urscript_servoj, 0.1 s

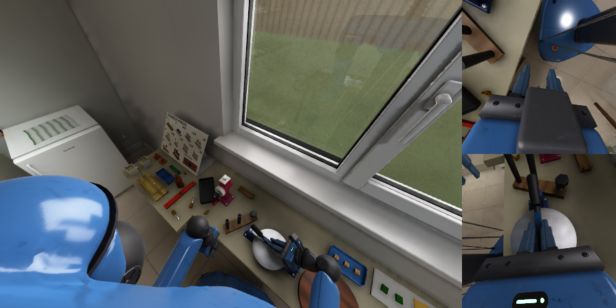R joints 8 -23 117 49 -84 101, 346 -83 87, 25 72 -65, 94 -33 0, 13. L joints -7 -31 136 11 -104 -85, 239 155 90, -1 -18 -98, -100 8 -1, 36. Torso joints 711. Base. Camera 106 27 858, 65 24 -72, 34 -94 0
servoj([0.1319, -0.4014, 2.0412, 0.8520, -1.4607, 1.7588]) # right
rq_move(219) # right
servoj([-0.1264, -0.5398, 2.3676, 0.1851, -1.8089, -1.4763]) # left
rq_move(156) # left
set_torso([0.711])
set_base([0.000, 0.000, 0.0000])

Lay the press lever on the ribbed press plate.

servoj([0.1384, -0.4012, 2.0168, 0.8550, -1.4492, 1.7356]) # right
rq_move(255) # right
